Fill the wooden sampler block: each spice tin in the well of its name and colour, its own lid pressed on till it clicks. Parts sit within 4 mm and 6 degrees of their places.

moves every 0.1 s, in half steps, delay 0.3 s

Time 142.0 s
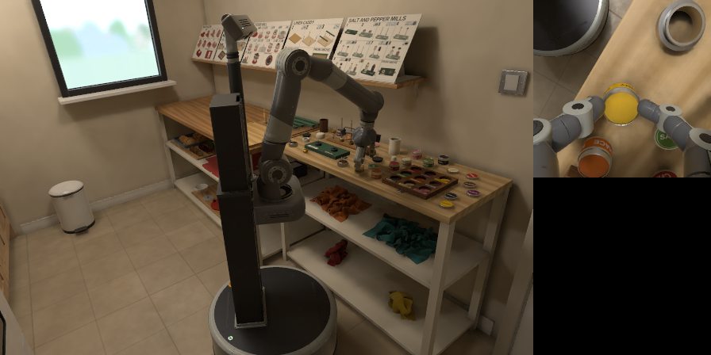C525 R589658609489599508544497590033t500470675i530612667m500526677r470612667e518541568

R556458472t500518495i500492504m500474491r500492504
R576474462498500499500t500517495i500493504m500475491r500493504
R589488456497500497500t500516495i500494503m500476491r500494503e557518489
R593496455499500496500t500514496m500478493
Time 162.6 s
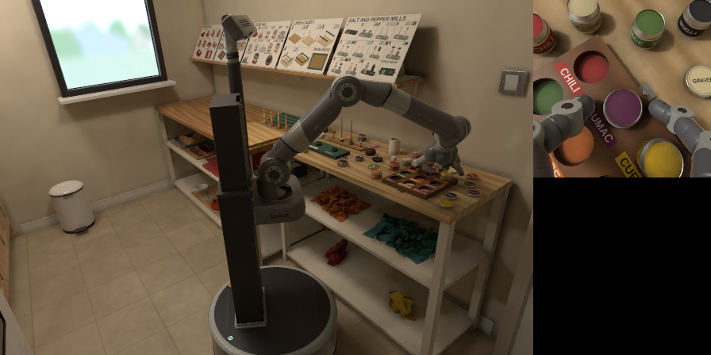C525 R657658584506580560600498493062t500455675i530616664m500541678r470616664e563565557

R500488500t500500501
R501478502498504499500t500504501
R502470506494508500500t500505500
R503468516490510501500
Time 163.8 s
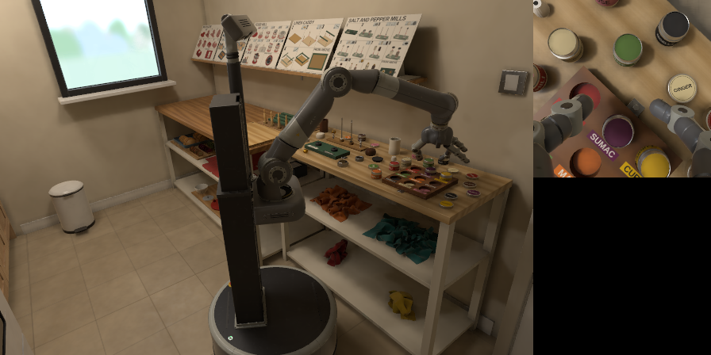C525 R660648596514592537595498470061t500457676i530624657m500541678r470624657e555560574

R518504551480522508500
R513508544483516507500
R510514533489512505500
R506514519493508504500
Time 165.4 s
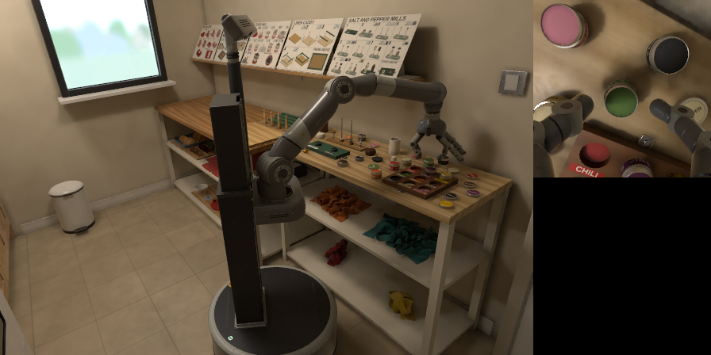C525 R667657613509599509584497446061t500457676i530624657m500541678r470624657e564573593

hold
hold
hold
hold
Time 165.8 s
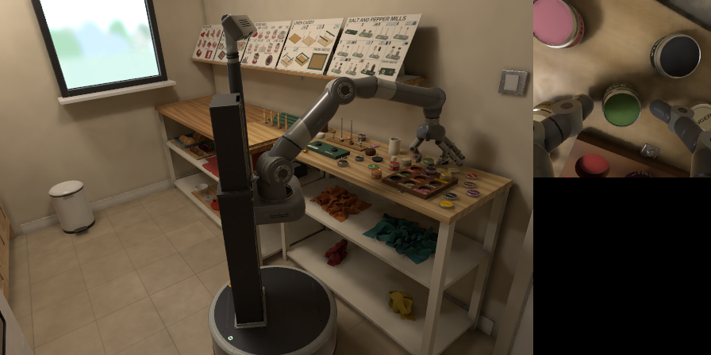C525 R667661613509599509584497446061t500457676i530624657m500541678r470624657e564574593

Rt500509500m500491500
Rt500512500m500488500
Rt500508500m500493500
Rt500511497i500497502m500484496r500497502
Rt500504500i500501500m500497500r500501500
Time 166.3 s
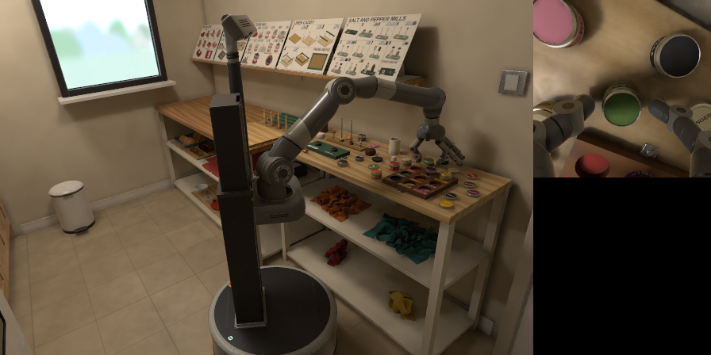C525 R667660613510599509584497446049t500462676i530624657m500534678r470624657e564574593

Rt500511497i500498502m500485496r500498502
Rt500521493i500495504m500469488r500495504
Rt500528489i500493506m500458480r500493506
R500496500t500525491i500492506m500463484r500492506
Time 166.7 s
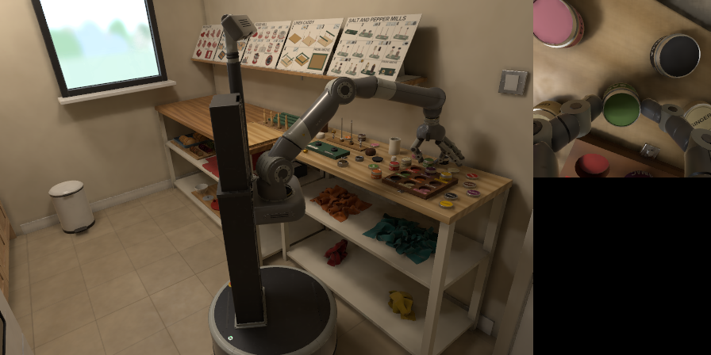C525 R667660613510599509584497446040t500467676i530624658m500530678r470624658e564574593

R500488500t500523492i500492506m500465485r500492506
R495478497500502500500t500522493i500492506m500466487r500492506
R489470491498506501500t500521493i500492505m500467487r500492505
R476470482497510503500i500492505m500468488r500492505
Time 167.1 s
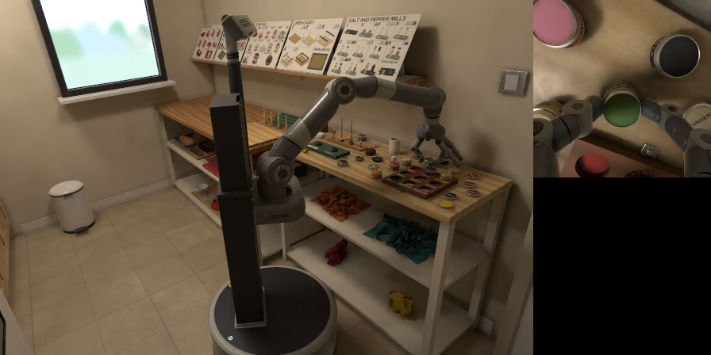C525 R667659613510599509584497446037t500469675i530615665m500529677r470615665e564573593

R458476473497514503500t500520494i500492505m500469488r500492505
R445484463495520504500i500492505r500492505
R436490455495524506500i500492504r500492504
R431496452494524506500m500470489
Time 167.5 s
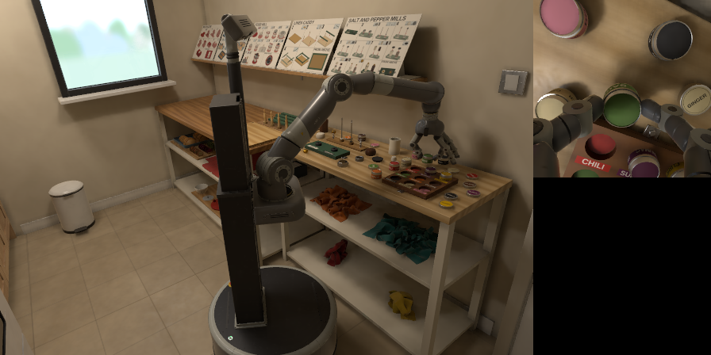C525 R661654609509599507580497439037t500469675i530605671m500529677r470605671e558568592

R430498450494526506500
R434498453494524508500t500519494i500497501r500497501e455472497
R441500457494520508500
R452502466495514506500
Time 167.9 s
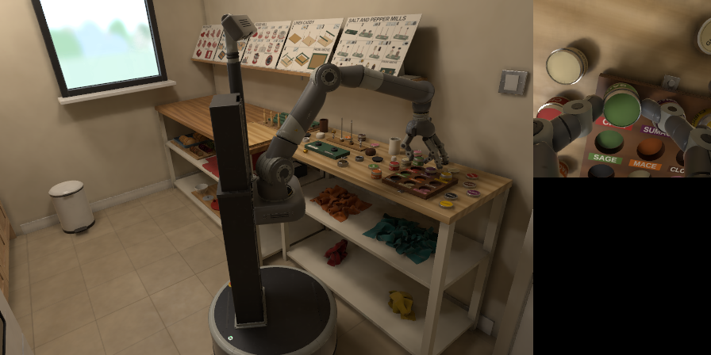C525 R646652599507600502567497425037t500469675i530597675m500529678r470597675e546558590

R463500474497510503500
R476500484499506502500
hold
R499500498
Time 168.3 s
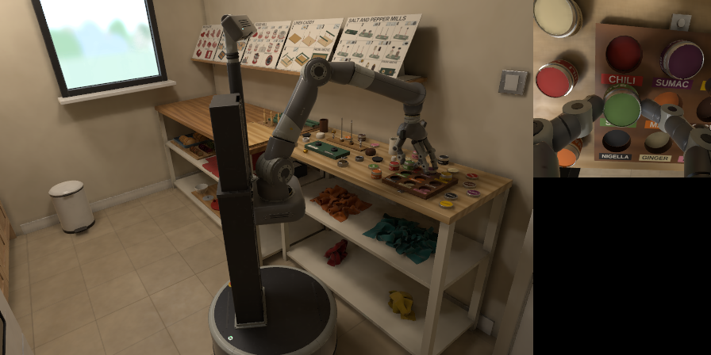C525 R635652591503600499557497418037t500469675i530595676m500529678r470595676e539553588

hold
hold
R502506501
R502514501
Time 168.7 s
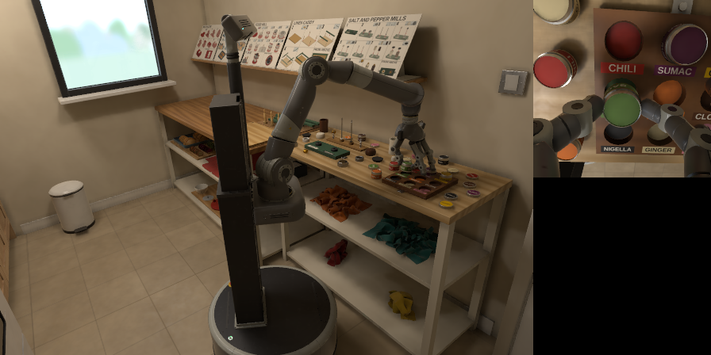C525 R634652590503600498556497418037t500469675i530595676m500529678r470595676e538552588

R500514500
R500510500
hold
R502504501
R502504501
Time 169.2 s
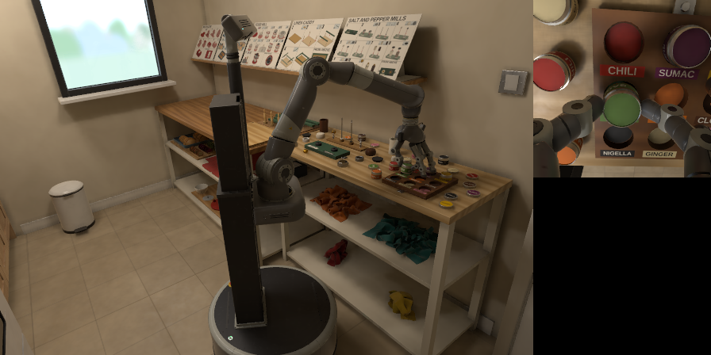C525 R634654590503600498557497418037t500469675i530595676m500529678r470595676e539553588

R501506502
R498508499503500495500
R495510497507500489500
R493510496510500486500
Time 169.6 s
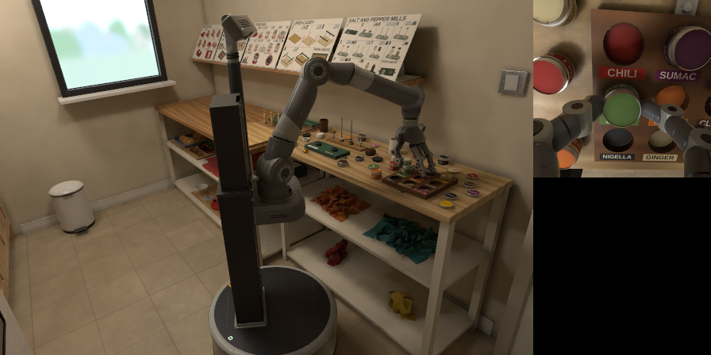C525 R635656590503600498557497418037t500469675i530595676m500529678r470595676e540554589

R494510495509500487500
R497506497504500493500
R499502498501500498500
R500502500
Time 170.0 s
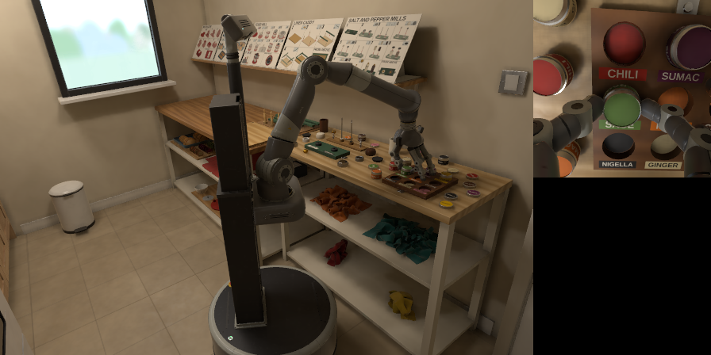C525 R634658590510599504556497417037t500469675i530595676m500529678r470595676e535550585

hold
Rt500514496m500477492
Rt500505499m500492498
Rt500499500m500501500
Rt500498500m500502500
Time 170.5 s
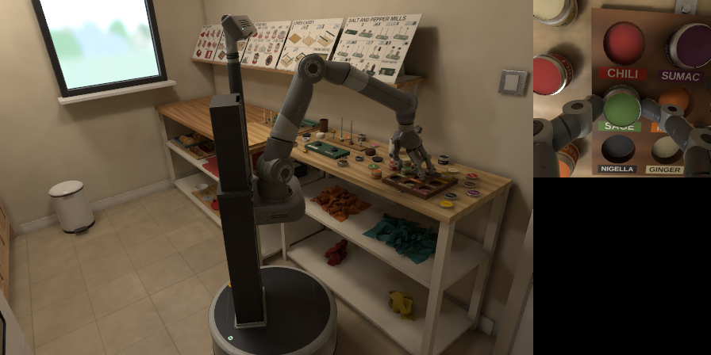C525 R634658590512599505556497417037t500469675i530595676m500529678r470595676e534550584

Rt500496500m500502500
Rt500495500m500503500
R500502500t500489501i500514493m500509500r500514493
Rt500492501i500520489r500520489
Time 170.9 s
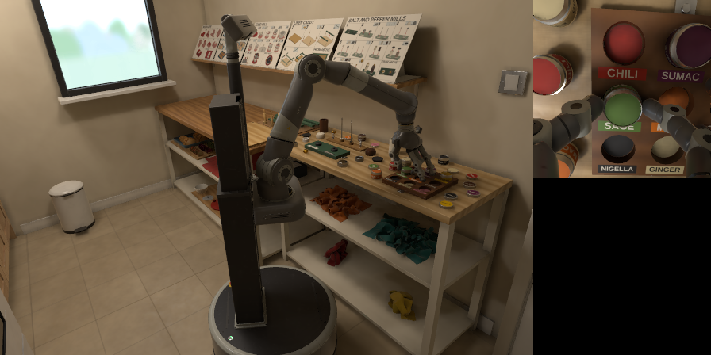C525 R634658590512599505556497417041t500467675i530595676m500532678r470595676e535550584

Ri500520488m500507500r500520488
Rt500498500i500516489m500505500r500516489
Ri500511491r500511491
Ri500507494m500501500r500507494
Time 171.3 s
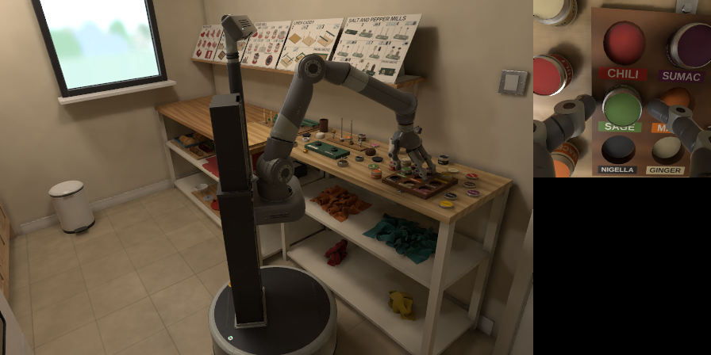C525 R634658590512599505556497417058t500458676i530613667m500540678r470613667e535550585

R500498500m500499500
R500490500i500502498m500498500r500502498
R500482500
R501476502500494500500
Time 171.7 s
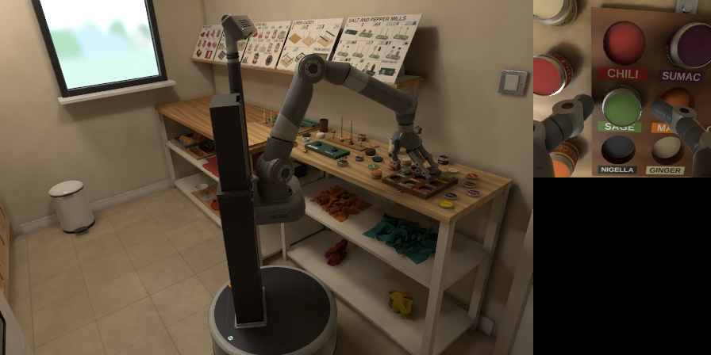C525 R634658590512599505556497417061t500458676i530623658m500542678r470623658e535550585

R500472506499486502500
R497472511497482503500
R496474520497478503500
R494478529497472505500
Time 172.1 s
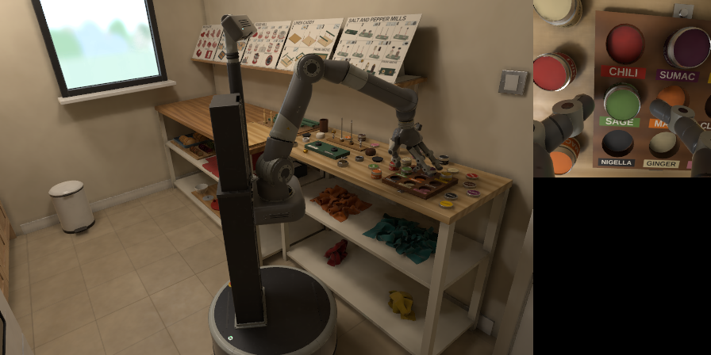C525 R634653590512599505561497420060t500458676i530624657m500541678r470624657e533549584

R492484536495470506500
R493492538495470504500
R491496538495468504500
R491498538495468504500
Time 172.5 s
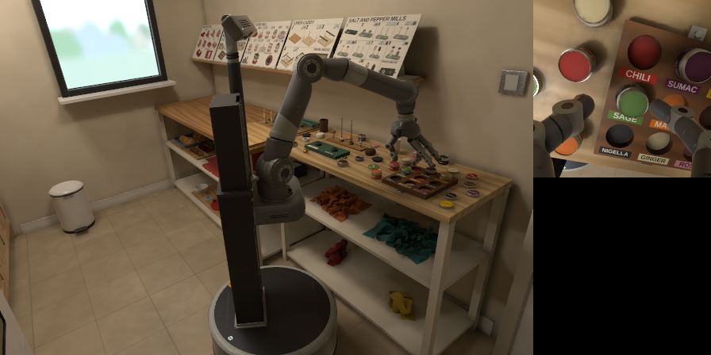C525 R632649596508600504575497434060t500458676i530624657m500541678r470624657e533549584

R491502540495468504500
R491506538495472504500
R492508534497478503500
R494512527496484501500
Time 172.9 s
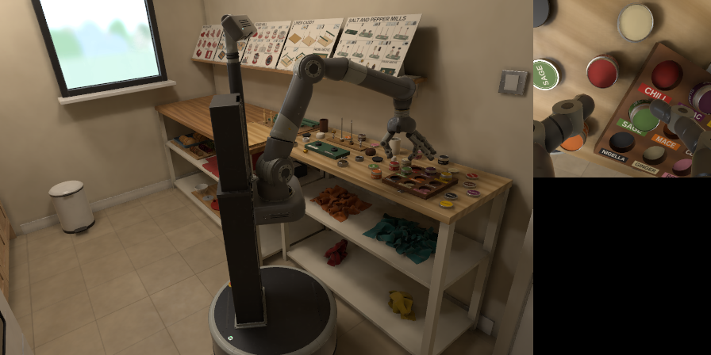C525 R630648605504600501589497455060t500458676i530624657m500541678r470624657e534550586

R495512518498488501500
R497508509500492500500
R500504500500498500500
hold
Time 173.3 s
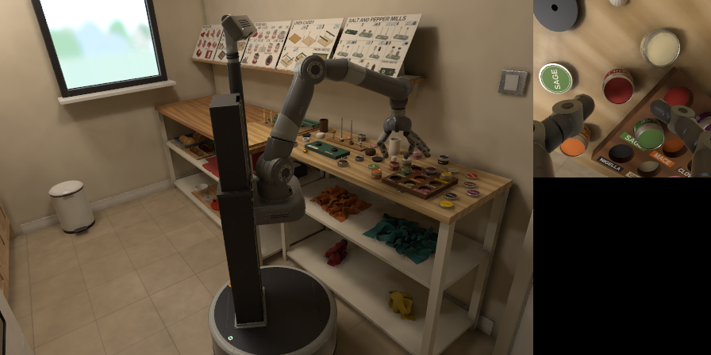C525 R628651611503600499595497468060t500458676i530624657m500541678r470624657e535551589

hold
R500512500
R498524501
R500532500
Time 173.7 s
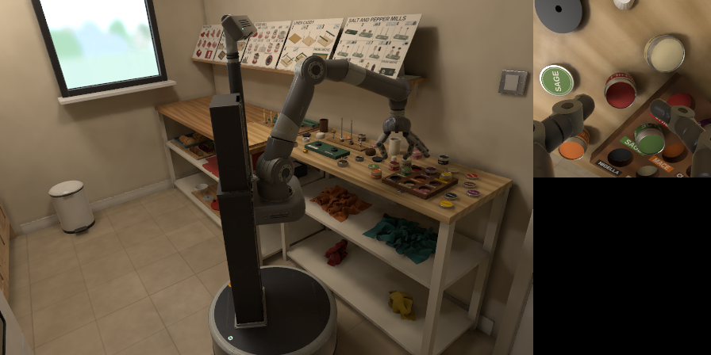C525 R628651611503600499595497469060t500458676i530624657m500541678r470624657e535551589

R500532500
R500528500
R500520500
R499510498
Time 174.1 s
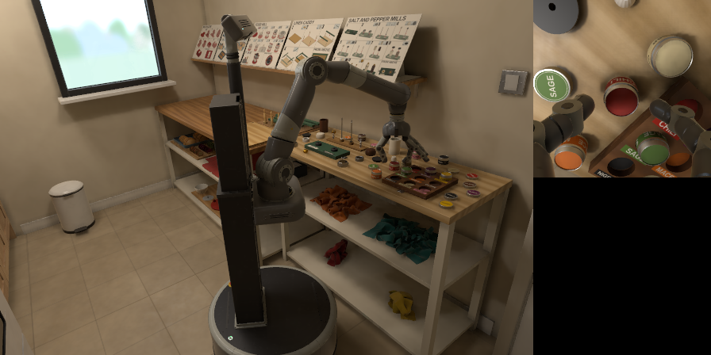C525 R628658611503600499595497469060t500458676i530624657m500541678r470624657e537553590

hold
hold
hold
Rt500504500m500496500
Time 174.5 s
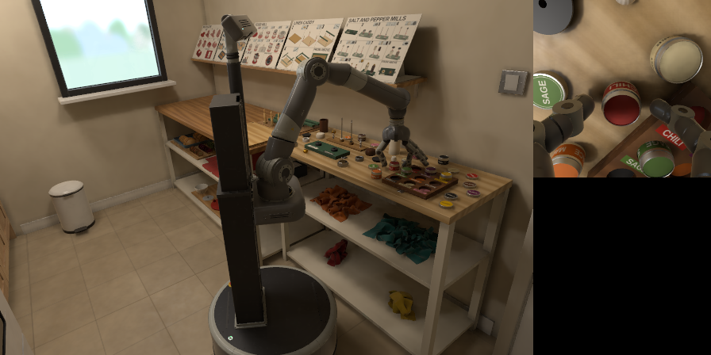C525 R628660611503600499595497469060t500458676i530624657m500541678r470624657e538553590

Rt500512500m500488500
Rm500488500
Rt500505499i500499501m500493499r500499501
Rt500518494i500495504m500474491r500495504
Rt500528490i500493506m500459482r500493506
R500498500t500530489i500492506m500458481r500492506
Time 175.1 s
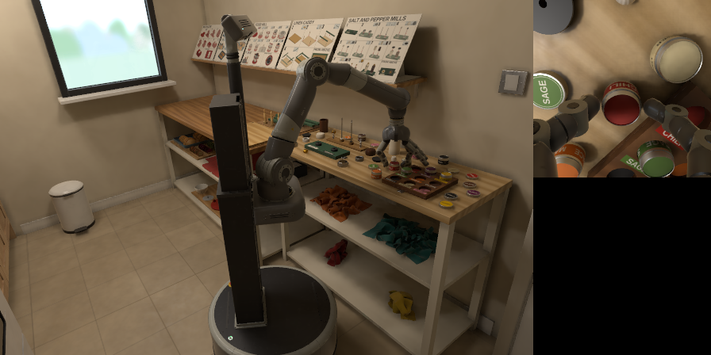C525 R628660611503600499595497469041t500466676i530624657m500531678r470624657e538553590

R500490500i500492506r500492506
R500480500t500527490i500492506m500460483r500492506
R505470496t500526491i500492505m500462484r500492505
R514466492496500501500t500525491i500492505m500464485r500492505
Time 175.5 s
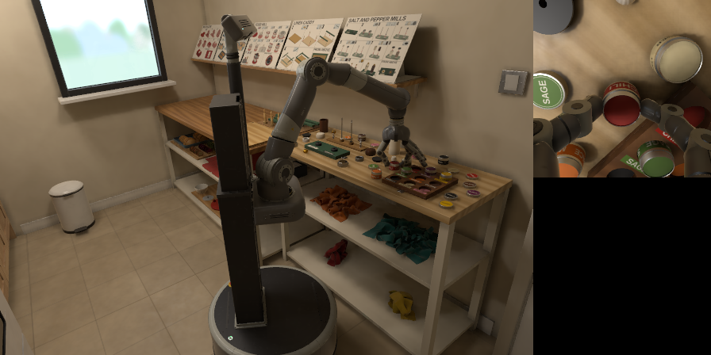C525 R628660611503600499595497469036t500469675i530617663m500529677r470617663e537553590

R535474479492500502500t500524492i500492505m500465486r500492505
R557484468490500503500t500523492i500492505m500466486r500492505
R566494463489500505500i500492504r500492504
R562498464489500505500i500492504m500466487r500492504
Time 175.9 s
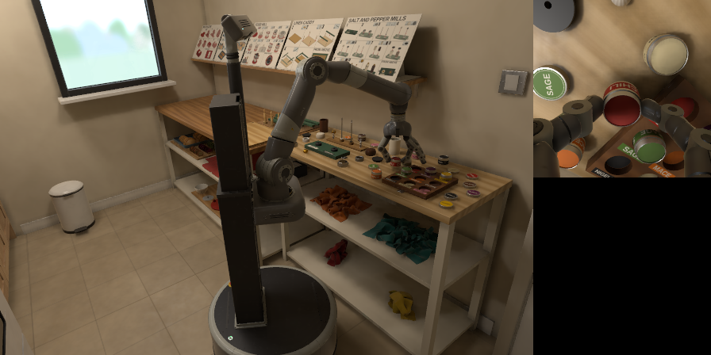C525 R630654610503600498595497469036t500469675i530608669m500529677r470608669e537553590

R549500470490500503500i500493503r500493503
R535500479494500500500
R518500490
R505500496t500522493m500467487
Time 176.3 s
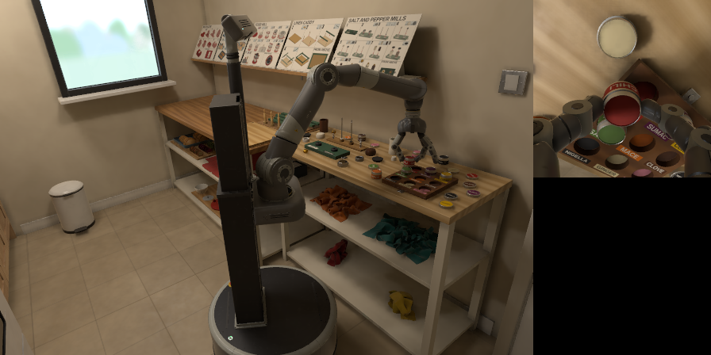C525 R643652603499600490595498469037t500469675i530599674m500529677r470599674e549561593

hold
hold
hold
hold
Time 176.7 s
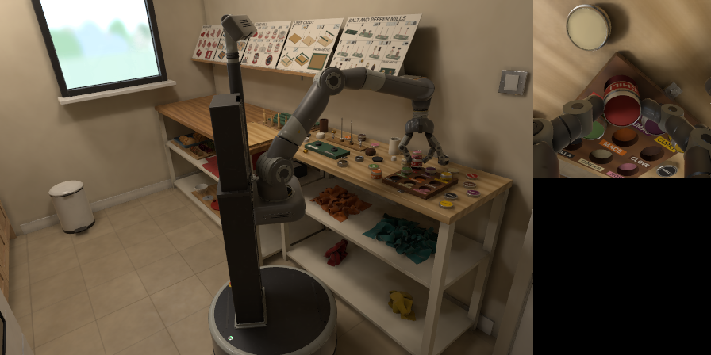C525 R648652600499599487595497469037t500469675i530594676m500529677r470594676e553564593

R500506500
R501514502
R501514502
R500510500t500521493m500468488
R500506500
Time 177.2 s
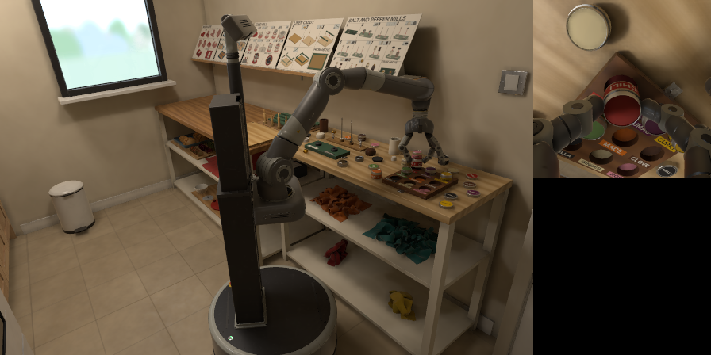C525 R648653600499599487595497469037t500469675i530594676m500529677r470594676e553564593

R501504502
R501504502
R501506502e500502506
R499508498506500498500e496496499
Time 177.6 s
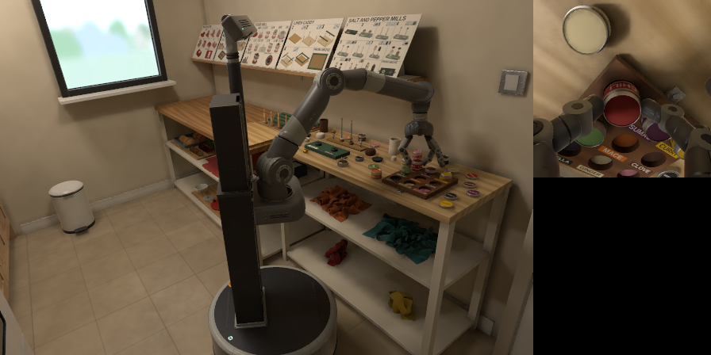C525 R648655600499599487595497469037t500469675i530594676m500529677r470594676e553565594

R498510494513500496500
R498510492517500495500
R498510494515500495500
hold
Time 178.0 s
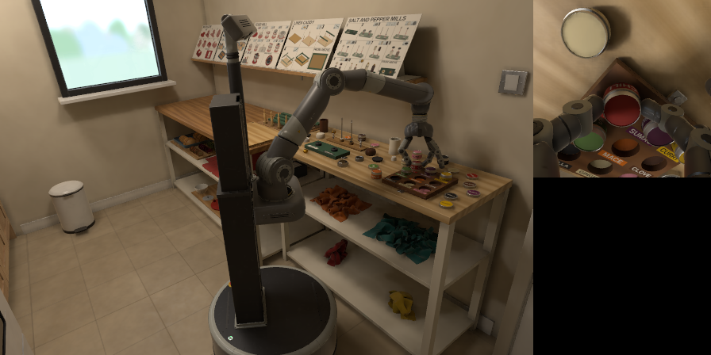C525 R648657600500600490595497469037t500469675i530594676m500529677r470594676e553563593

hold
R500502500
R499502498
Rt500516495m500475491
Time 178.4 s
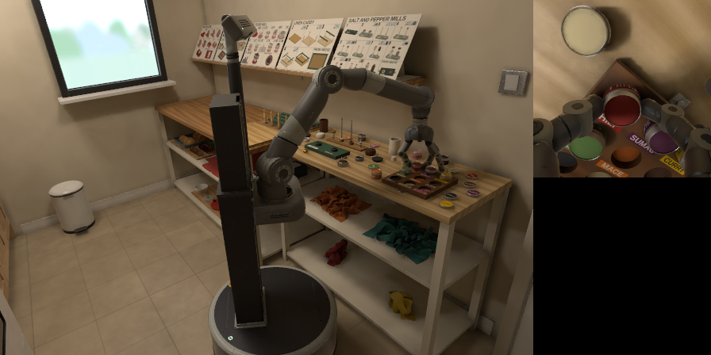C525 R648658599502600499595497469037t500469675i530594676m500529677r470594676e552561590

Rt500505499m500491498
Rt500499500m500501500
Rt500498500m500502500
Rt500496500m500502500
Rt500495500m500502499
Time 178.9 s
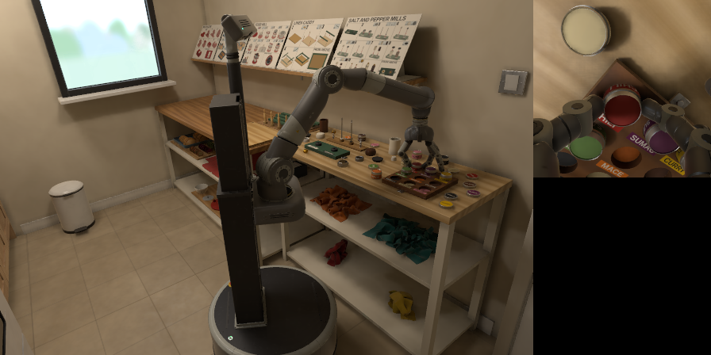C525 R648658599502600499595497469039t500469675i530594676m500531678r470594676e552561590

Rt500489501i500514493m500508500r500514493
Rt500487501i500520489r500520489
Rt500487501
Rt500489501i500515489r500515489
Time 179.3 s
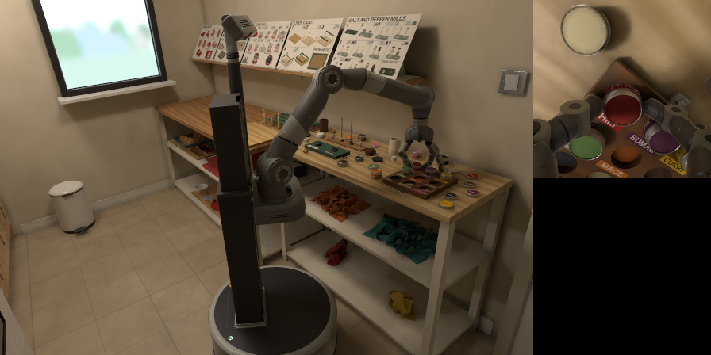C525 R648658599502600499595497469047t500465675i530597675m500535677r470597675e552561590

Ri500512491r500512491
R499502502i500509493r500509493
R499500502t500499500i500505496r500505496
R500490500t500504500i500502498r500502498
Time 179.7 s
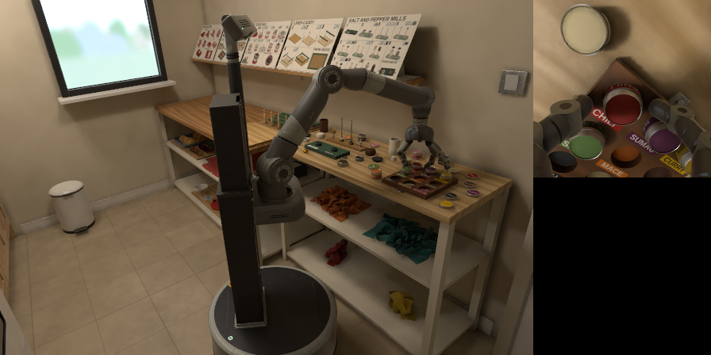C525 R648658599502600499595497469062t500455676i530617663m500540678r470617663e552561589

R499482498502502499500t500509499i500499501m500487498r500499501
R497474497502508499500t500519497i500493506m500472493r500493506
R491470499502514499500t500503500i500501499m500498500r500501499
R481472500502520499500t500497501m500512503
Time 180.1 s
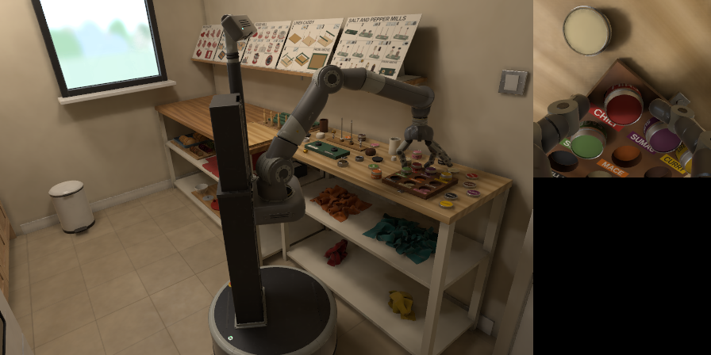C525 R647657599503600499595497469060t500455676i530624658m500538678r470624658e551561589

R472476496502526499500
R462480493501532498500m500509501
R456486494502534499500
R456490494502536499500
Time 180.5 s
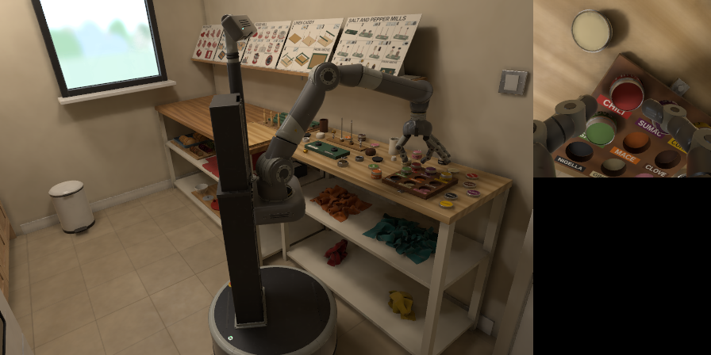C525 R644651599503600500589497455055t500459676i530624657m500537678r470624657e546557588

R458494494502536499500
R458496494503536497500
R459498496503536497500
R459500496502534499500
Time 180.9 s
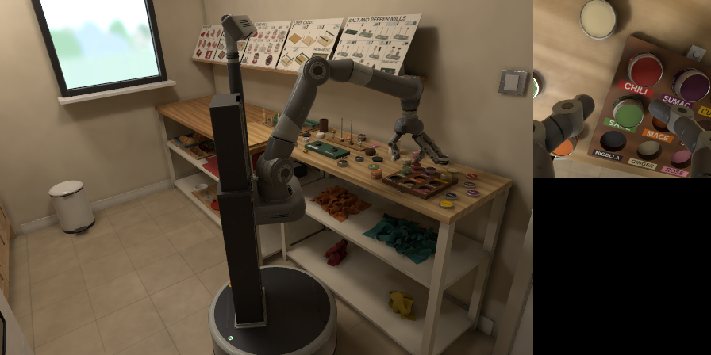C525 R634648597505600501573497432059t500457676i530625657m500540678r470625657e536551587

R459502496502534499500
R460500493501536498500
R458498494501536498500
R459500496501536498500
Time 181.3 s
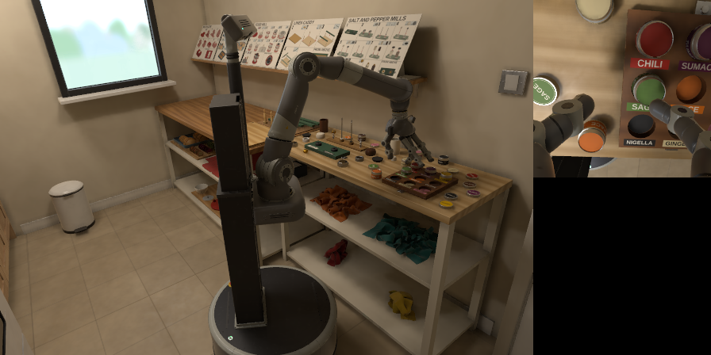C525 R626648597507600502554497416060t500457676i530625657m500540678r470625657e529548584

R457502496499536498500
R455502495499536498500
R455502495501534498500
R456504494501530498500
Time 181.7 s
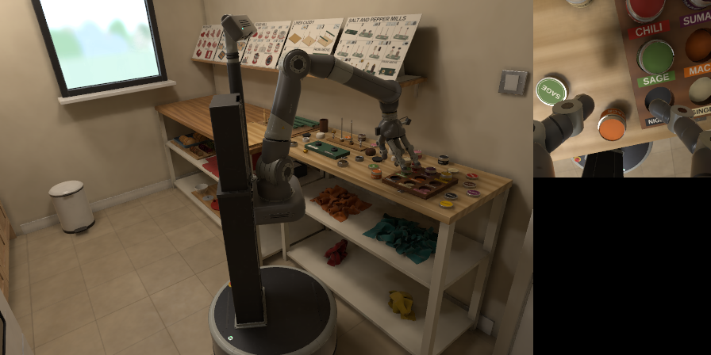C525 R617648595510599500528497404060t500457676i530625657m500540678r470625657e520544580

R459508496499526498500
R470512497498520499500
R479512498499514498500
R489508499500508500500
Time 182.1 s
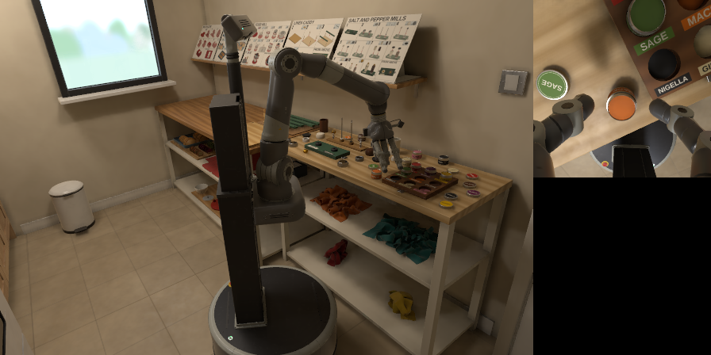C525 R606649594513599498501498400060t500457676i530625657m500540678r470625657e510541572

hold
hold
R502512499
R504526499
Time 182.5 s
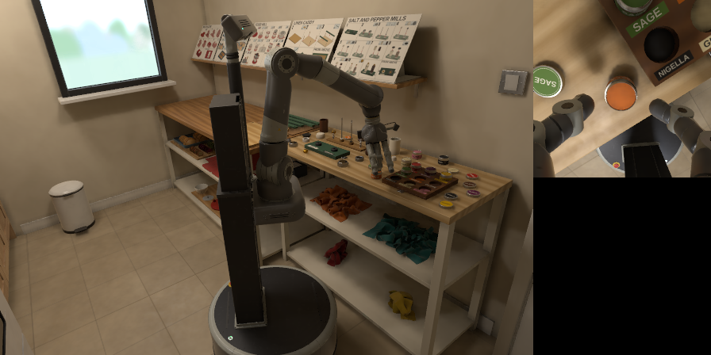C525 R603651594513599496494497400060t500457676i530625657m500540678r470625657e509540570

R502532501
R500532500
R499528498
R500520500
